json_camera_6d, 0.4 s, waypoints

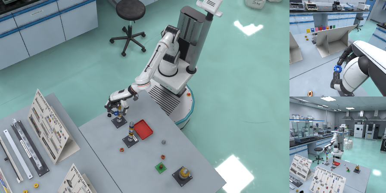R -185 113 1744, -16 85 51, -97 -22 6, 12, tips 24 42 154, 25 87 156, 9 64 90, -14 60 80, -31 59 72. Base. Camera 1805, 8 -54 -84
{"arm": {"position": [-0.185, 0.113, 1.744], "rotation": [-0.161, 0.483, -0.860, -0.974, -0.221, 0.058], "gripper": 0.012, "thumb": [0.024, 0.042, 0.154], "index": [0.025, 0.087, 0.156], "middle": [0.009, 0.064, 0.090], "ring": [-0.014, 0.060, 0.080], "little": [-0.031, 0.059, 0.072]}, "base": [0.000, 0.000, 0.000]}

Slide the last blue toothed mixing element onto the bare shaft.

{"arm": {"position": [-0.159, 0.073, 1.753], "rotation": [-0.519, 0.338, -0.785, -0.786, -0.549, 0.284], "gripper": 0.000, "thumb": [0.025, 0.050, 0.152], "index": [0.026, 0.080, 0.153], "middle": [0.009, 0.064, 0.090], "ring": [-0.015, 0.061, 0.080], "little": [-0.030, 0.059, 0.072]}, "base": [0.000, 0.000, 0.000]}
